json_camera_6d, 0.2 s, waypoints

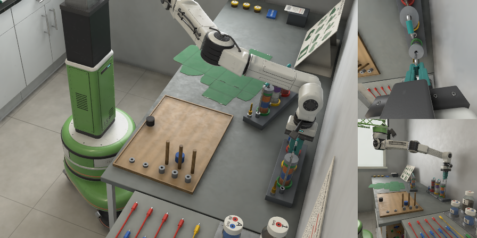R 402 105 1581, -6 76 65, 93 28 -24, 12. Base. Camera 2121, 6 -76 -65
{"arm": {"position": [0.402, 0.105, 1.581], "rotation": [0.365, -0.589, 0.721, 0.929, 0.284, -0.238], "gripper": 0.012}, "base": [0.000, 0.000, 0.000]}

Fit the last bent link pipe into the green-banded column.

{"arm": {"position": [0.402, 0.106, 1.582], "rotation": [0.365, -0.589, 0.721, 0.929, 0.284, -0.239], "gripper": 0.000}, "base": [0.000, 0.000, 0.000]}
